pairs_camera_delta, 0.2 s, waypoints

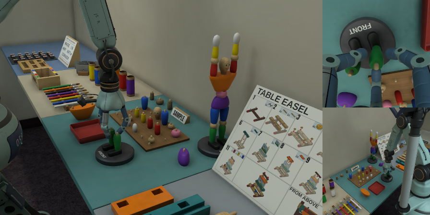R -167 80 1087, -3 92 39, 23 -37 90, 34, tips 0 -25 147, 22 12 147, -22 13 147. Base. Camera 593, 2 -92 -40

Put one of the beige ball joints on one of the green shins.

position x=+0 y=-2 z=-1 rotation rx=+0.0 ry=-0.1 rz=+0.0 grip=+1 thumb thumb_x=+0 thumb_y=+0 thumb_z=+0 index index_x=+0 index_y=+0 index_z=+0 middle middle_x=+0 middle_y=+0 middle_z=+0 | base forward=+0 left=+0 turn_left=+0.0
